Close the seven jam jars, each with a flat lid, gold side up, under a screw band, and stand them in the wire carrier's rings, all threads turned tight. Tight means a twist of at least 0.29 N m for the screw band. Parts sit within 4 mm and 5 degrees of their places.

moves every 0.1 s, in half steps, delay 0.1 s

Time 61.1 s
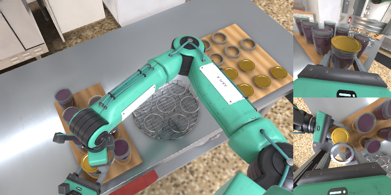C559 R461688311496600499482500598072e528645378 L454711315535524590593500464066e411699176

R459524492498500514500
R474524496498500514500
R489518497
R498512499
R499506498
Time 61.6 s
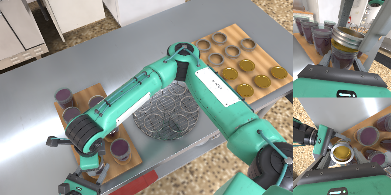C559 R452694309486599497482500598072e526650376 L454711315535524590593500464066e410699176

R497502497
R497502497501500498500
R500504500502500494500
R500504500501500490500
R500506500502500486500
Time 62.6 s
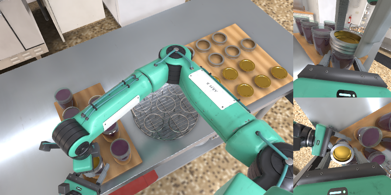C559 R452696309499600501482499598072e519649372 L454711315535524590593500464066e411699176

R502508499
L500500500500498500500
hold
hold
R502500499500532500500
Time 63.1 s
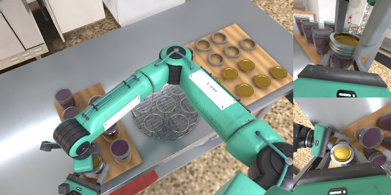C559 R452697309500600500482500598072e520650373 L454711315535524591593500464066e411700176

R502500499500564500500
R502500499500586500500
R502500499500600500500e500506500
R502500499500606500500
R504502499498608499500
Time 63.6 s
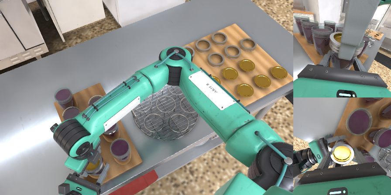C559 R452697309499600500550500587072e520652372 L454711315535524590593500464066e411700176

R502500499498608499500
R503500497498606499500
R503500497498606499500
R503500497498606499500
R503502497498608499500
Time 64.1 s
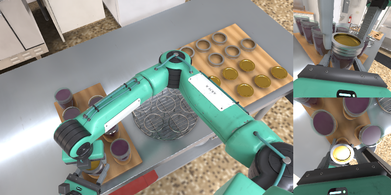C559 R452697309499600501600501504072e520655372 L454711315535524590593500464066e411700176

R503502497498608499500e501512498
R503502497498608501500e502502501
R503502497498606501500e503482505
R503502497498608501500
R503502497498606501500
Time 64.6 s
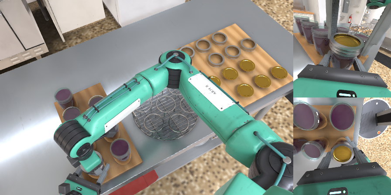C559 R452698309500600501557501418072e520655372 L454711315535525590593500464066e411700176

R501502496498608501500e501512498
R501502496498608501500
R501502496498606501500
R501502498498606501500e505500504
R501502498497606503500e505484506
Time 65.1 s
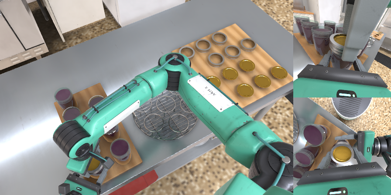C559 R452698309501600501461501408072e519657371 L454711315535524591593500464066e411700176

R501502498499606504500
R501502498499606502500
R501502498499608502500e502514499
R501502498499608502500
R502502499499604502500
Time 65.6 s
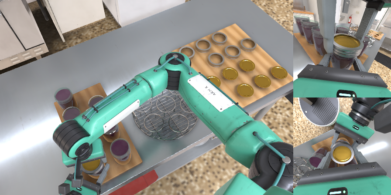C559 R452698309501600500401501484072e519656371 L454711315535524591593500464066e411700176

R502502499499594502500
R502502499499576502510
R502502499499546502500
hold
hold
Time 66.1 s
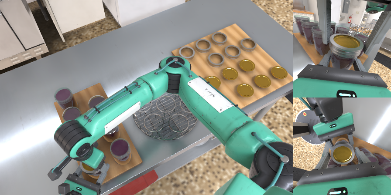C559 R452699309500600500412500548082e520660371 L454711315535524591593500464066e411700176

R500498500500494500500
R500498500500468500500
R502498501502438501500e499484504
R502498501502416501500
R502496499500400500500
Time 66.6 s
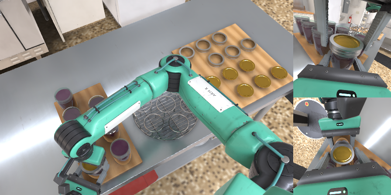C559 R452699309500600500402500518082e520659371 L454711315535524591593500464066e411700176

R502498499498394499500
R502498501500394500500e499484502
R502498501500392500500
R502498499500392500500
R502498499500394500500
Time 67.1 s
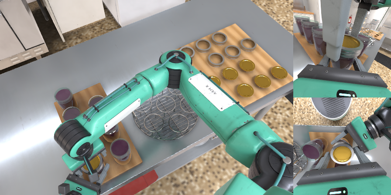C559 R452698309500600500431500427082e520655372 L454711315535524591593500464066e411700176

R502498499500392500500e498484501
R502498499500394500500
R500498500500394500500
R500498500500392500500
R502498499502392501500e499486502
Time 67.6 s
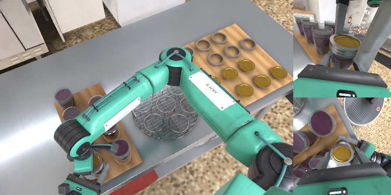C559 R452698309500600500524500403082e520652372 L454711315535524591593500464066e411701176

R502498499502392501500
R502498499500396500500
R502498499500408500500
R502498501500424500500
R502498501500454500500
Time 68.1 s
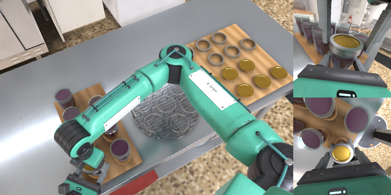C559 R452698309500600500592500462082e520650373 L454711315535524591593500464066e411701176

hold
hold
R502500499500500500488
hold
hold
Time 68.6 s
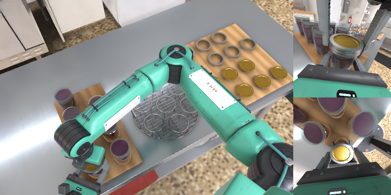C559 R452698309500600500597500475073e520649373 L454711315535524591593500464066e411701176

R502498499
R502498499500506500500
R502498499500534500496e500500500
R502498499500564500500
R502500499500588500500
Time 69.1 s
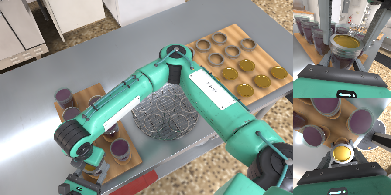C559 R452698309500600500591500458073e520649373 L454711315535524591593500464066e411700176

R502500499500602500500
R502500499500610500500e500504500
R502500499498610499500
R502498499498610499500
R502498499498612499500
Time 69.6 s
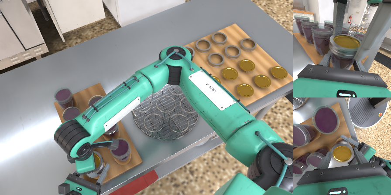C559 R452698309500600500517500401073e520651373 L454711315535524590593500464066e411700176

R503498497500610500500
R503498497498610499500
R502498499498610499500
R502498499498610501500
R502498499499612502500e502514499
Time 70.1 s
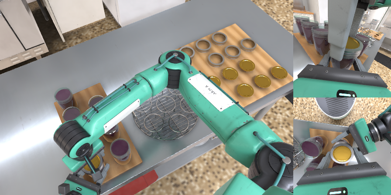C559 R452699309500600501424501435073e520655372 L454711315535524591593500464066e411700176

R502498499499608502500
R502498499498596501500
R502498499498580501500e501508498
R502498501500550500500 L500498500
hold
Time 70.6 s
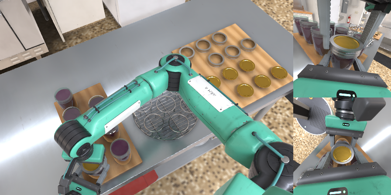C559 R452699309500600500401500513074e520658371 L454711315537524590593500462066e409698176

R502498501500508500504
hold
hold
hold
R502498499500502500490 L500498500500496500527
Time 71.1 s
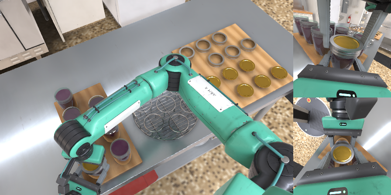C559 R452699309500600500401500517073e520658371 L454711315536524590593500463066e410699176

hold
hold
hold
R502488499500498500500
R504466499500496500500e497476503
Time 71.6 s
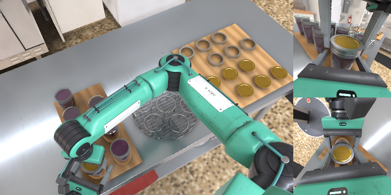C559 R452699309500600500402500518073e520658371 L454711315535524591593499464093e411700176

R504436501500490500500e495434509
R504410501501484502500e497402511
R512398508501480502500e507398512
R523396520500478500500e526402516
R540410539500478500500e549422523 L513496498
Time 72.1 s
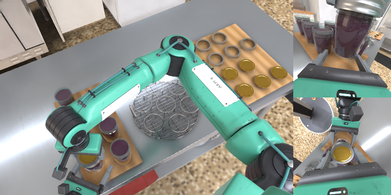C559 R453679311500600500400500505073e520641373 L454711315535524591593499464093e411701176

R555432559500478500500e574450533 L530492492
R568456571500478500500 L548488487
R575476577500478500500 L560486483
R576486580500478500500 L558486482
R574492579500478500500 L546488487
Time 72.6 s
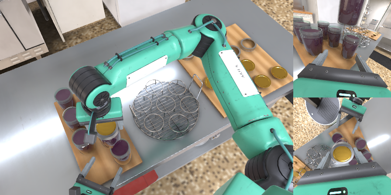C559 R469666328500600500401500484073e540629382 L464708312535524591593500464093e418708175

R574496579500478500500 L530492490
R574498579500478500500
R574498579502478499500e605508507
R575496577502478499500e604504500 L501498498
R573494575500478500500 Le491492503
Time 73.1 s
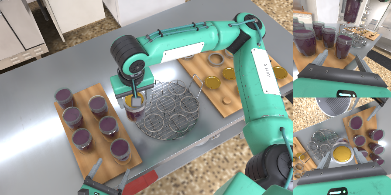C559 R489666350500600500407500463073e569633387 L469707311535524591593500464093e423713174

R573496577500478500500
R573496577500480500500
R572496578500478500500
R573496577502478501500
R573496577502478499500
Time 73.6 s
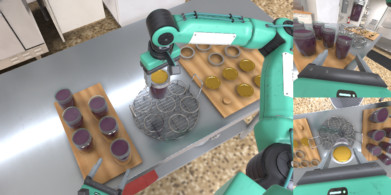C559 R508666372499600499417499445073e596636384 L469707311535524591593500464093e422712174

R572494574501478498500
R565494568500480500500
R554496556502484501500
R540494541502488501500
R522494523
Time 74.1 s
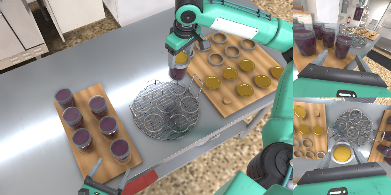C559 R526666391500600500428500431073e614637377 L469707311535524591593500464093e422712174

R508494507500498500500
hold
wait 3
R499494496
R498494493
hold
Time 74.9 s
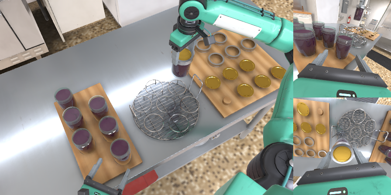C559 R528666394500600500429500430073e616637376 L469707311535524591593500464093e422712174

hold
hold
R499516496
R499538498
R499562498
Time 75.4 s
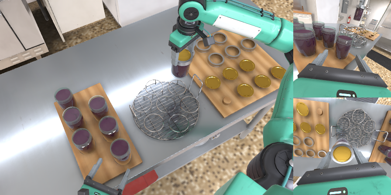C559 R527668393499600500429499430073e616638376 L469707311535524591593500464093e422712174

R499572498
R501570496
R501560496e504504499
R501548496e500500500
R499538496
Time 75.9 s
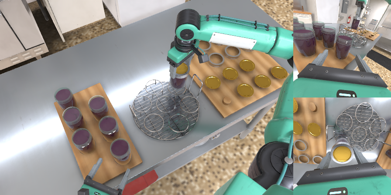C559 R527687393500600500429500429073e619640374 L469707311535524591593500464093e422712174

R499538496
R501538498
R501530498
R501520498
R499510496
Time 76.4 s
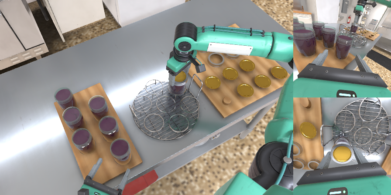C559 R527698393500600500429499429073e619641374 L469707311535524591593500464093e422712174

R499506496502500501511
R499504498
hold
hold
R501494496
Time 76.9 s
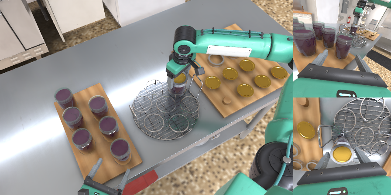C559 R527701393500600500429500429084e619642374 L469707311535524591593500464093e422712175

R501472496500496500500
R505450497500492500500
R527434500500488500500
R553430506500484500500
R580442512500482500500
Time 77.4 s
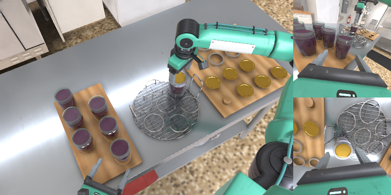C559 R529692394500600500433500426084e621640373 L469707311535524591593500464093e422712175

R598464515500484500500
R604482517501484498500
R604498517501484498500
R588530514500484500500
R570564511500484500500
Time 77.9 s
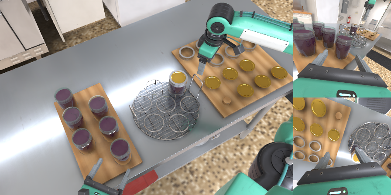C559 R554684399500600500446500416084e639637359 L469707311535524591593500464093e422712175

R546586508500484500500e524498476
R524590503501484498500
R508574500502488499500
R503554497502490501500
R501524496
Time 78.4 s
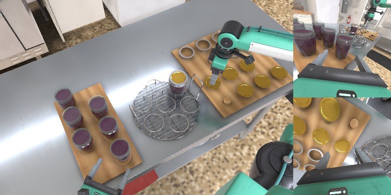C559 R565705401500600500458500409084e645635353 L469707311535524591593500464093e422712174

R501506496500498500500
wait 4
R501496498
hold
hold
L507500511
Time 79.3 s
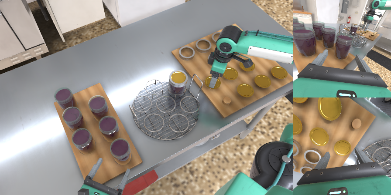C559 R566708401500600500461500408084e645635354 L469707311535524591593500464093e422712174

R499500498 L513504527
R498510499 L519506539
R499522498 L520508546
R499532498 L521508546
R499532498 L519506541
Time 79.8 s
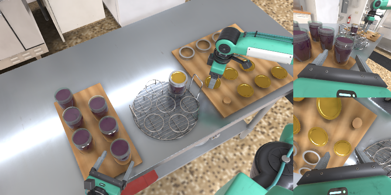C559 R565711401500600500461500408084e644635354 L473709319535524591593500464093e426716184

R499526496 L513504531
R499516496 L510502522
R501506496 L505500510
R501500498
hold
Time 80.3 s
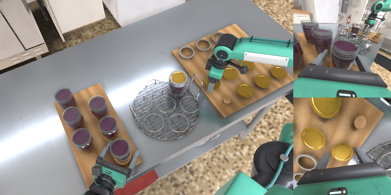C559 R565718401500600500461500408084e643636355 L476710328535524591593500464093e430720192

R499498498500500500470 L499498496502500501460
L501498498502500501460
L501498498500500500466
hold
R501494496
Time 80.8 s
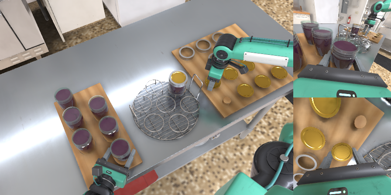C559 R565718401500600500461500408066e643636356 L476710328535524591593500464066e430720192

R501472496
R499446496
R494420492
R487402488500502500500
R479394481e499510504
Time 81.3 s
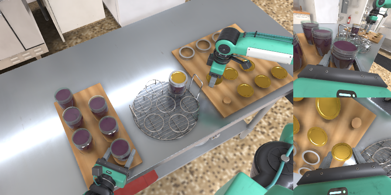C559 R565710401500600500461500408066e644635354 L476710328535524591593500464066e430720192

R470396476
R452410465
R435430453499502498500
R419452442
R412468438500502500500
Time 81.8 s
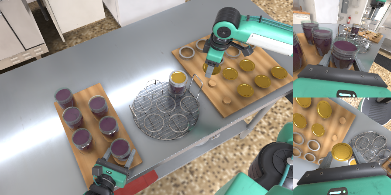C559 R554683393500600500459500409066e640637358 L476710328535524591593500464066e430720192

R409482437
R409490437
R407496434500502500500
R409500435e411504552 Le499500502
R409502435
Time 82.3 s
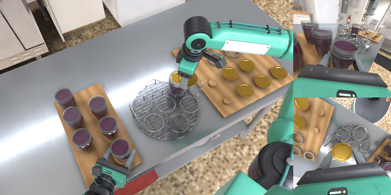C559 R529678376500600501458501409066e621639373 L476710328535524591593500464066e430720192

R409502437
R410504437499502502500
R409506435
R409508435500502500500e383504527
R409510437e381498520
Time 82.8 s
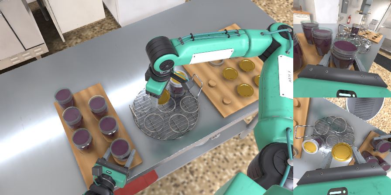C559 R504680359500600500456500410066e593641384 L476710328535524591593500464066e430720192

R409510437e381504512 Le491492501
R409512437499502502500e384510504
R409514435 Le496492501
R411514435e383510487
R414512438e389512481
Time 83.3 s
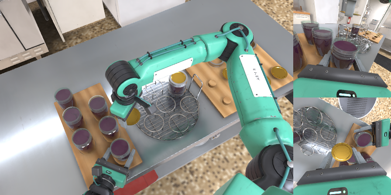C559 R479684342500600500455500411066e560641386 L476710328535524591593500464066e429720193

R417516441500502500500
R434510455
R456506468
R480502483
R496500493
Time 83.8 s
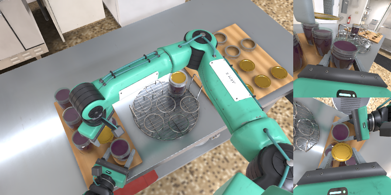C559 R460687329501600500454501411066e536643381 L476710328535524591593500464066e429720192

hold
hold
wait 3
R502498501
hold
R502498499
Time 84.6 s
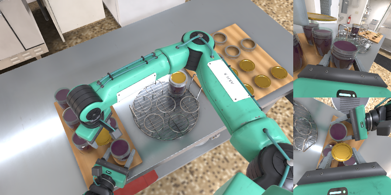C559 R459688328500600500454500411066e536643381 L476710328535524591593500464066e429720192

hold
hold
R515502492
R532506485
R547510477
R552516474
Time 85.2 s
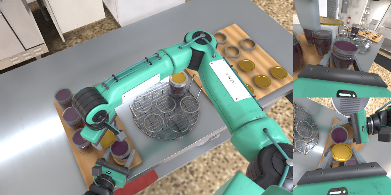C559 R464689327500600500454500411066e538644381 L476710328535524591593500464066e429720192

R547526477
R535534481
R522532488
R511526493
R503514497
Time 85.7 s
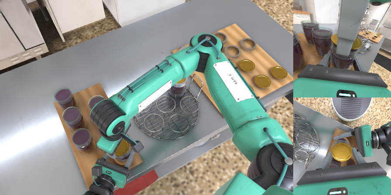C559 R473696322500600500454500411066e543649383 L476710328535524591593500464066e429720192

R502514499502500499519
R502514499502500499500
R501510498
hold
R502492499
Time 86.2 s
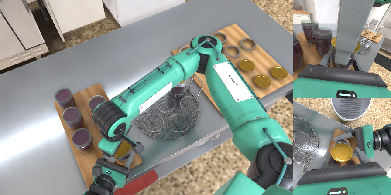C559 R473698322500600500454499411085e544650383 L476710328535524591593500464066e429720192

R502474499500496500500e494480498
R503456503500490500500
R520454529500482500500
R538464560500474500500
R550476582500466500500
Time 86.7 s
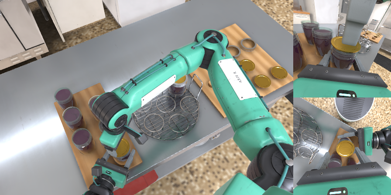C559 R476690327500600500463500407085e547645384 L476710328535524591593500464066e429719192

R553484587500464500500
R555490588500464500500
R553492587502462501500e596490502
R552492589502462501500
R552490589502462499500
